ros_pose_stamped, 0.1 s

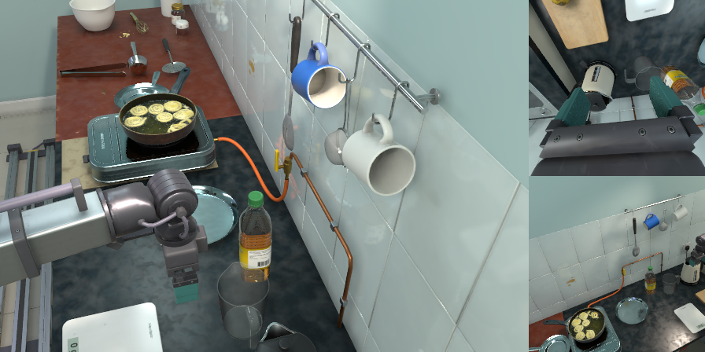R 618 101 365, 0 0 -100, 0 100 0, 94. Base. Camera 573 -504 1084, 24 73 -64, 96 -29 2
pose: {position: {x: 0.6182, y: 0.1010, z: 0.3652}, orientation: {x: 0.000, y: -1.000, z: 0.000, w: 0.000}}
gripper: {position: 0.0940}
base: {forward: 0.0000, left: 0.0000, turn_left: 0.000}

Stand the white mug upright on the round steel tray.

pose: {position: {x: 0.6192, y: 0.1010, z: 0.3652}, orientation: {x: 0.000, y: -1.000, z: 0.000, w: 0.000}}
base: {forward: 0.0000, left: 0.0001, turn_left: 0.000}
